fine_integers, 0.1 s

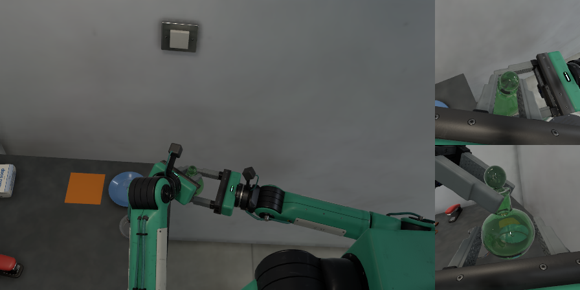R 463 393 150, 24 97 -8, 97 -24 0, 72. L 462 398 202, 64 -45 -63, -58 -82 -1, 27. Camera -119 445 1168, 57 -10 -82, 0 -99 12
46275,39289,14987,-14520,-11319,-13421,7213,46171,39797,20240,25000,-8021,11960,2708

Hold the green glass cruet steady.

46278,39351,14976,-14547,-11329,-13434,6215,46175,39722,20304,24949,-7964,11928,31
